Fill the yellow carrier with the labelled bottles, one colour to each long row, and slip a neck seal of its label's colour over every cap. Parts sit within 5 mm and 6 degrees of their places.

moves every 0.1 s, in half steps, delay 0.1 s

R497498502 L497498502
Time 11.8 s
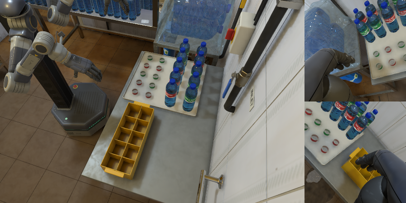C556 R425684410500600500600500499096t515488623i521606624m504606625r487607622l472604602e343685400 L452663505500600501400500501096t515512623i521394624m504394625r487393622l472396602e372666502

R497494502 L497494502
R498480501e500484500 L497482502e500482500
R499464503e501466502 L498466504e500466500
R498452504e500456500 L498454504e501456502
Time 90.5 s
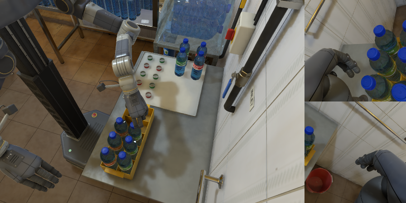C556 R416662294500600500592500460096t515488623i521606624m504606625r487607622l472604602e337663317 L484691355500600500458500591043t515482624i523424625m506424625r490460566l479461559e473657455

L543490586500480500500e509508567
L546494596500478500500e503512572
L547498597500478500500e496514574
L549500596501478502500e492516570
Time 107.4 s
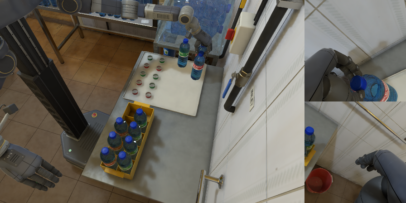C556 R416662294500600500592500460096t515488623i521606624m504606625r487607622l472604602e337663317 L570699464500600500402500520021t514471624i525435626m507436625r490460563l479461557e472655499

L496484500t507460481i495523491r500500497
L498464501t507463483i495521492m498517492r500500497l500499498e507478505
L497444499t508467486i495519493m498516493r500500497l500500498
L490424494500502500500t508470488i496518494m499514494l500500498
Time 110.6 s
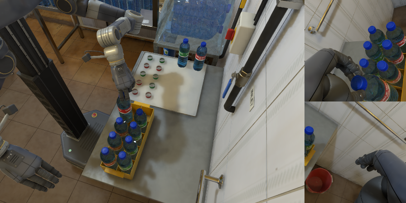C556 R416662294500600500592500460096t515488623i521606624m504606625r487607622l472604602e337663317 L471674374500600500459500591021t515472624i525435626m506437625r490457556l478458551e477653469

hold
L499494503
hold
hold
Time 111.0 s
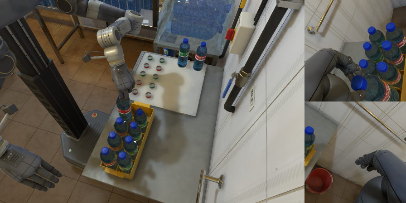C556 R416662294500600500592500460096t515488623i521606624m504606625r487607622l472604602e337663317 L471674373500600500459500591021t515472624i525435626m506437625r490457556l478458551e477653469

hold
hold
hold
L498496504
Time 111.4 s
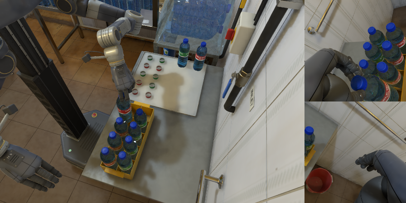C556 R416662294500600500592500460096t515488623i521606624m504606625r487607622l472604602e337663317 L471674373500600500459500591021t515472624i525435626m506437625r490457556l478458551e477653469

hold
hold
hold
hold
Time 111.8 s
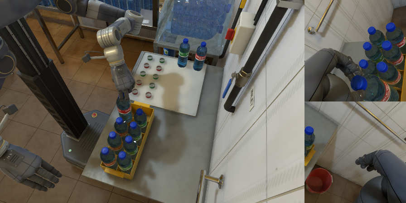C556 R416662294500600500592500460096t515488623i521606624m504606625r487607622l472604602e337663317 L471674373500600500459500591021t515472624i525435626m506437625r490457556l478458551e477653469

L499500503
L500504504
L500514504
L500524504
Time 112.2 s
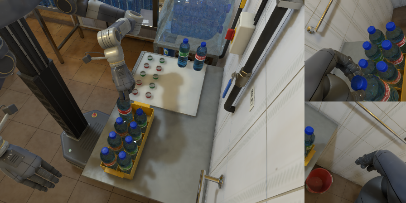C556 R416662294500600500592500460096t515488623i521606624m504606625r487607622l472604602e337663317 L471676373500600500459500591021t515472624i525435626m506437625r490457556l478458551e477653469

L502538503
L502550503
L499558503e487530514
L498558504e487528514
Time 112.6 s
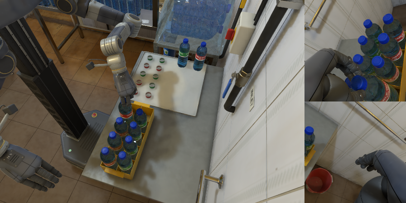C556 R416662294500600500592500460096t515488623i521606624m504606625r487607622l472604602e337663317 L471686374500600500459500591021t515472624i525435626m506437625r490457556l478458551e475659471

L498550504e485526511
L499538503e489520509
L499524503e494512506
L498514504t503479493i497514495m500508496
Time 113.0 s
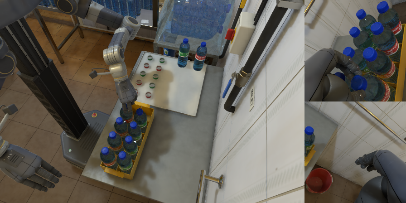C556 R416662294500600500592500460096t515488623i521606624m504606625r487607622l472604602e337663317 L471697374500600500459500591021t515472624i525435626m506437625r490457556l478458551e472664473

L498506504t501493498i499505499m500503499
L499500503t500501500i500499500m500499500
L499500503t500502500i500498500m500498500
Lt500502500i500496500m500496500
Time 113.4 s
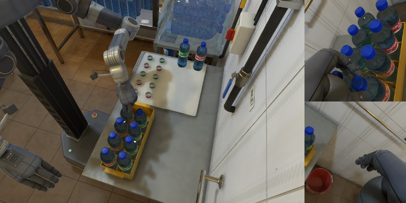C556 R416662294500600500592500460096t515488623i521606624m504606625r487607622l472604602e337663317 L471699374500600500459500591024t515474624i525433626m507436625r490457556l478458551e471666474

Lt500503500i500496500m500496500
Lt500509500i500491500m500490501r500502504l500502504
Lt501509499m500492500r500501503l500501503
Lt501506500r500502507l501502506
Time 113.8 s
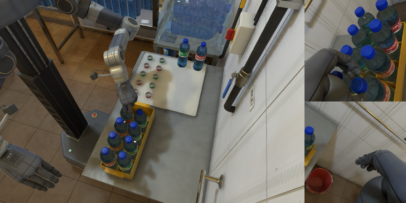C556 R416662294500600500592500460096t515488623i521606624m504606625r487607622l472604602e337663317 L471699374500600500459500591039t515481624i524426626m507428626r490458558l478460553e471666474

Lt500501500i499499500r500500504
Lt500498500m500499500r500500504l500500503
Lt500498500r500500502l500500502
Lr500500502l500500502
Li500501499
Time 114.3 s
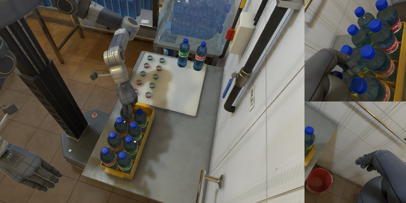C556 R416662294500600500592500460096t515488623i521606624m504606625r487607622l472604602e337663317 L471699374500600500459500591043t515483624i523424626m507424625r490459564l478461559e471666474

L499498505r500501501
Lr500501501
hold
hold
L499486503
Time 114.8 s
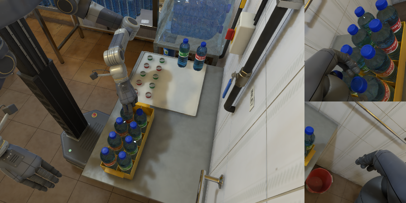C556 R416662294500600500592500460096t515488623i521606624m504606625r487607622l472604602e337663317 L471699374500600500459500591043t515483624i523425625m507424625r490460566l478461559e471666474

L499472503
L501466506
L505468513500498500500
L517472529500492500500
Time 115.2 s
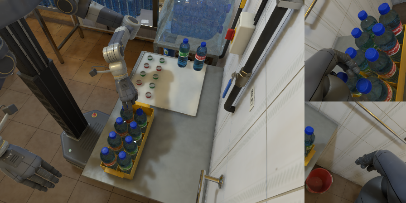C556 R416662294500600500592500460096t515488623i521606624m504606625r487607622l472604602e337663317 L472693375500600500459500591043t515482624i523425625m507424625r490460566l478461559e472664474

L531478549500488500500e501492538
L544486567500482500500e496498558
L552492581500478500500e487506565
L556498588500478500500e480510569
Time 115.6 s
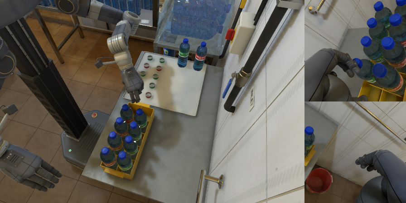C556 R416662294500600500592500460096t515488623i521606624m504606625r487607622l472604602e337663317 L480689386500600500449500586043t515482624i523425625m507424625r490460566l478461559e472663482

L557498587500478500500e477508569
L557500587500476500500e474508563
L557500587502476499500e473506557
L557500587502476499500e473504553
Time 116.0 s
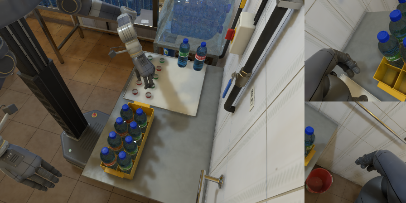C556 R416662294500600500592500460096t515488623i521606624m504606625r487607622l472604602e337663317 L493689405500600499434500575043t515482624i523425625m507424625r490460566l478461559e467665497

L557498587500476500500e471502549
L557498587500476500500e472502544
L557498587500476500500e473500541
L557500587500476500500e476498535
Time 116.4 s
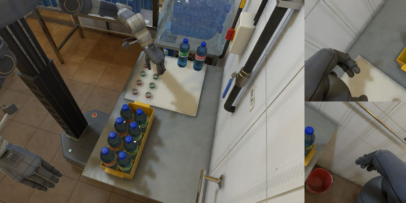C556 R416662294500600500592500460096t515488623i521606624m504606625r487607622l472604602e337663317 L506689424500600500422500562043t515482624i523425625m507424625r490460566l478461559e460666509

L557498587502476499500e479496531
L557498587502476499500e480496525
L559498586500476500500e484494523
L557500587500476500500e487494521
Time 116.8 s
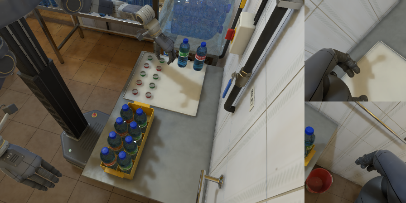C556 R416661294500600500592500460096t515488623i521606624m504606625r487607622l472604602e337663317 L519689443500600500411500546043t515482624i523425625m507424625r490460566l478461559e454665516

L557500587500476500500e489492518
L557498587500476500500e494490513
L556498585502476499500e497488511
L556498585501476497500e500486512
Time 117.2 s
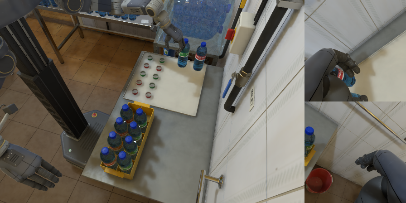C556 R416661294500600500592500460096t515488623i521606624m504606625r487607622l472604602e337663317 L532689463499600500404499529043t515482624i523425625m507424625r490460566l478461559e452664520

L556498585501476497500
L554498582500478500500
L549500573500480500500
L540502560502484499500
